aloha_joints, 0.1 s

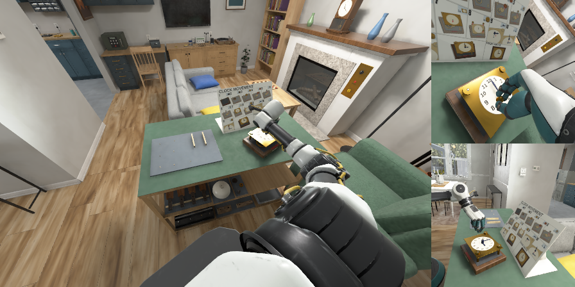R joints 7 58 83 25 -73 61, 414 -662 150, 0 0 -100, 45 -89 0, 7, tips 16 35 124, 24 57 125, 6 56 125, -10 43 56, -22 42 51. Torso joints 444. Base. Head -35 46. Camera 56 -53 698, 57 -40 -72, -58 -81 0
[0.126, 1.006, 1.442, 0.440, -1.282, 1.063, 0.07, 0.016, 0.035, 0.124, 0.024, 0.057, 0.125, 0.006, 0.056, 0.125, -0.010, 0.043, 0.056, -0.022, 0.042, 0.051, 0.444, 0.000, 0.000, 0.000, -0.619, 0.800]

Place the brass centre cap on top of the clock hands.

[0.243, 0.970, 1.295, 0.419, -1.243, 0.943, 0.00, 0.016, 0.045, 0.121, 0.022, 0.051, 0.123, 0.006, 0.052, 0.123, -0.010, 0.042, 0.056, -0.021, 0.042, 0.051, 0.444, 0.000, 0.000, 0.000, -0.618, 0.800]
